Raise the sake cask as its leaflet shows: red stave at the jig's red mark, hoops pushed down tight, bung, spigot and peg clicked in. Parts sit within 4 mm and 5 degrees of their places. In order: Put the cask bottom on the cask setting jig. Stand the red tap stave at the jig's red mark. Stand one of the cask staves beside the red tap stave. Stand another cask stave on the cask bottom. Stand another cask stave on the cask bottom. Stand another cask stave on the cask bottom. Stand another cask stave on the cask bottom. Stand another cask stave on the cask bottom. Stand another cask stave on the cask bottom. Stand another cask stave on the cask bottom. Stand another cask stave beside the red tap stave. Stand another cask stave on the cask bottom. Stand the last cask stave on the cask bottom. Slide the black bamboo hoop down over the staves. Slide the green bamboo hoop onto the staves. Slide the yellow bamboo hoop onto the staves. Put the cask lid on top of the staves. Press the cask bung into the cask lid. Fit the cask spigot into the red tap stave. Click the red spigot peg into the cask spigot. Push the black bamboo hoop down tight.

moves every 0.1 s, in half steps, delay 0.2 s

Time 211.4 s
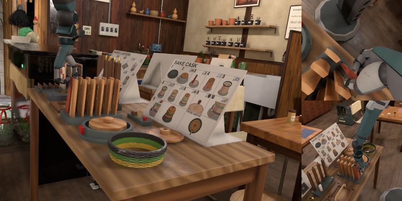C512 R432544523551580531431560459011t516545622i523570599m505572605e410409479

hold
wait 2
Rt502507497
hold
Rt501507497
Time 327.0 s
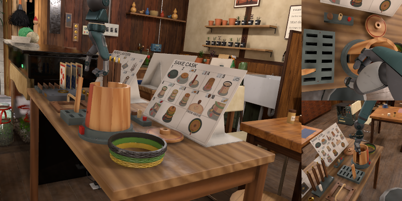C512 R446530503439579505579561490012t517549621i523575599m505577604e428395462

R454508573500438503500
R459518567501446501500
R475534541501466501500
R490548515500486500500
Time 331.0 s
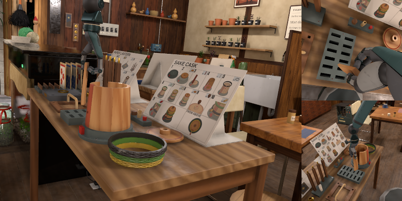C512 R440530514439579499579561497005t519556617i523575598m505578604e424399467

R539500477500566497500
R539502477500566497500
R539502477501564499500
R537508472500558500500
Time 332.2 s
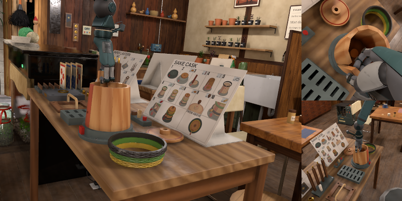C512 R460535502468580551541560431005t519556617i523575598m505578604e434399460

R501506499500492500500
R503510497
R503510494
hold
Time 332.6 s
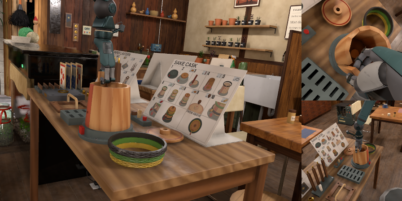C512 R460536502466580549543560432005t519556617i523575598m505578604e434399460

hold
hold
R500506500
R500512500
R499518501
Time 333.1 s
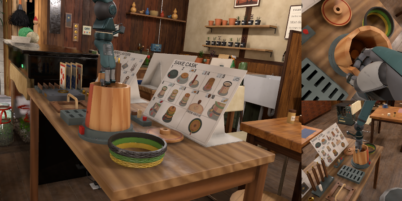C512 R461537501466580549543560433005t519556617i523575598m505578604e435401460

R499522501
R503528497
R506530492501502499500
R504518493
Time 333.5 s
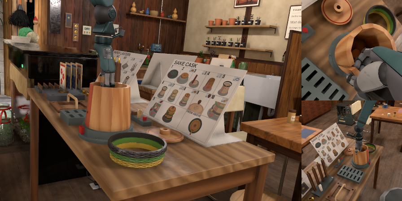C512 R460541501466580549543560432005t519556617i523575598m505578604e436403461

hold
hold
hold
Rt499494503i500499500m500499500
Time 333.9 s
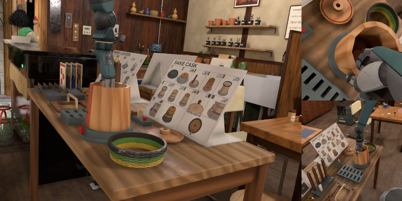C512 R461545500467580550543560432005t519556617i523575598m505578604e437406462

Rt499493504i500499500m500499500
Rt499493503i500501500m500501500
Rt499496502i500501500m500501500
Rt499499500
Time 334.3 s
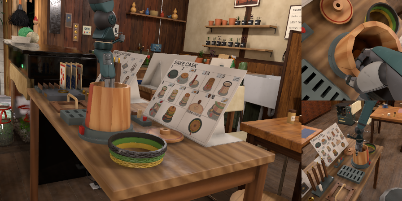C512 R461545500467580550543560432011t518551620i523575598m505577604e437406462

Rt500501500
Rt500502499
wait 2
R501484499
R501462499
R500440497
R500430497
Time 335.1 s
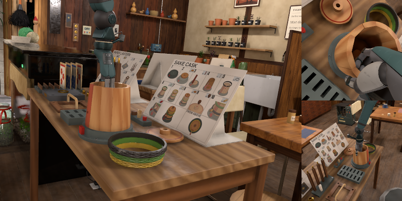C512 R461544500467580550543560432011t518551620i523576598m505578604e437405461

R500438497500500500500
R500456497
R501478499500500500500
hold
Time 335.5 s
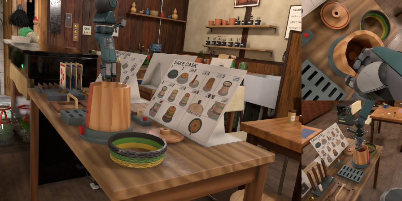C512 R461530500467580551543560433011t518551620i523576598m505578604e434395457

hold
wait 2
Rt500498501i500500503
Rt498486505i499505515m500503505
Rt498463508i499517525m500511514
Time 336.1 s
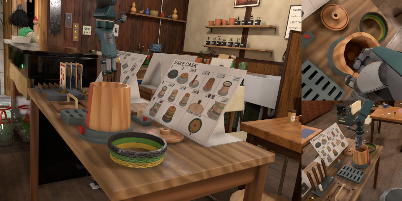C512 R462527500467580551543560433011t518551620i523576599m505578604e433393456

Rt498448504i498527521m499521519
Rt499451498i499522509m499521514
hold
Ri500503499m499508502
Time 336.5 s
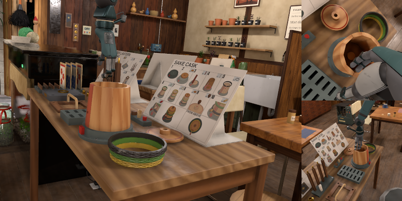C512 R462527500467580551543560433083t515503627i521603625m505598623e433393456

Rm500504501
hold
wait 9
R502484493500504500500t500506501i500496501m500496500
R502470482500510500500t500516501i500483501m500488500
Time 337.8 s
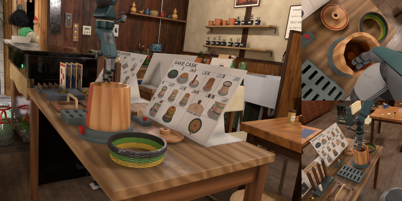C512 R462527500467580551543560433096t515488623i522606624m504606625e433393456

R508470451499526501500m500488500
R513484418499542501500t500512500i500487500m500488500
R516506398497556503500t500512500i500487500m500488500
R516526390497564503500t500514500i500486500m500488500
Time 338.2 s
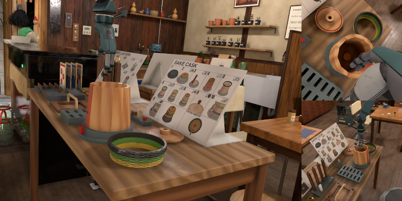C512 R463523495472580553536560428078t515501625i521591625m504596625e432388452

R517540391497566503500t500513500i500487500m500488500
R517548394497566503500t500511500i500488500m500488500
R519554401497568503500t500509500i500494500m500488500
R520560408496568501500t500508500i500496500m500489500
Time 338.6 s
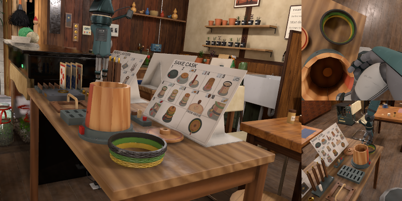C512 R467527472497581559500559419048t515516624i521576625m504582625e438386443

R521564415496568501500t500503500i500497500m500495500
R522566420496568501500i500499500
R525570423497566500500t500506498i500496499m500498499
R524574427497564500500t500501500i499500500m499500500
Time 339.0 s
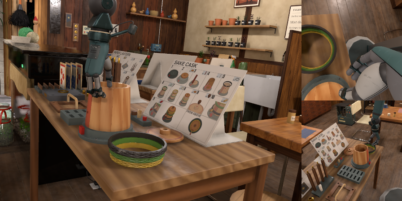C512 R473540451525582551459556429029t515525625i521569625m504569625e450395437

R524574438497558500500t501509498i499495499m500497499
R519572451497546500500t501516496i499490498m500495499
R512558472497528500500t500498500i500502500m500501500
R504540487500514500500t499493502i501504501m500501501
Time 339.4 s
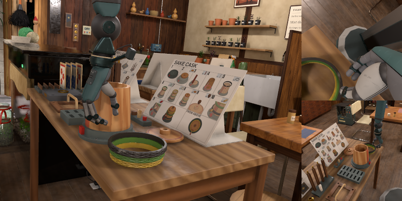C512 R479556434545584532430555454024t515528624i521566625m504568625e461409429

R500520497
hold
hold
hold
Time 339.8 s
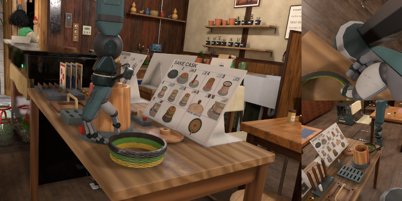C512 R481566429549584524424554464024t515528624i521567625m504567625e465418427

R500518500
R497536500
R493540498
R490534496
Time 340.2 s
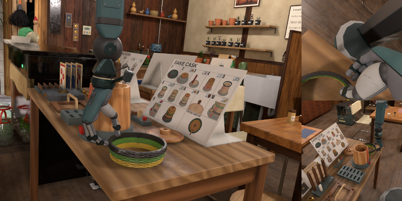C512 R481568429549584524424555464025t515527624i521567625m504567625e465420427

R483520491
R479506490
R486500494
R496498499
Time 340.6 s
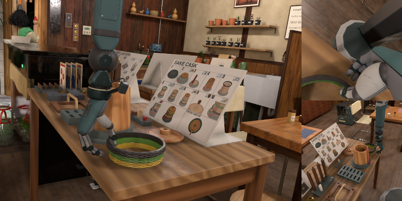C512 R478574428549584524424555464025t515527625i521567625m504567625e467427427

R508500503501500496500
R515500507502500493500
R520500509503500492500
R518500507503500492500
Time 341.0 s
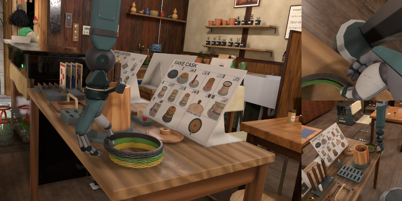C512 R478574428550583525425556465025t515527625i521567625m504567625e467426427

R510500504
R503500503500500497500
R497498500503500492500
R494496497506500483500
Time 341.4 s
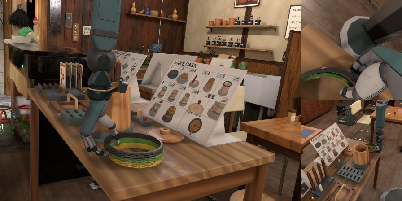C512 R481574430554580526428560465025t515527625i521567625m504567625e467427428

R493494498507500476500
R493494498509500472500
R492494497510500468500
R492494497510500468500
